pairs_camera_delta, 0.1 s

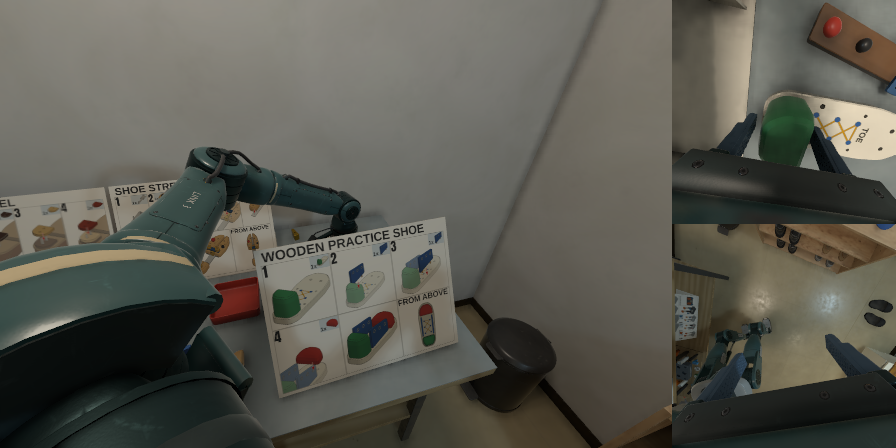R 455 259 -47, 0 83 56, 73 38 -56, 110. L 19 131 748, -1 83 56, -26 -54 80, 73. Base. Head 43 34. Camera 588, 0 -83 -56

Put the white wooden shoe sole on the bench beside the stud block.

R: position x=+0 y=+0 z=+0 | L: position x=+0 y=+3 z=+1 rotation rx=+0.3 ry=+0.2 rz=-0.3 grip=-37 | base forward=+0 left=+0 turn_left=+0.0
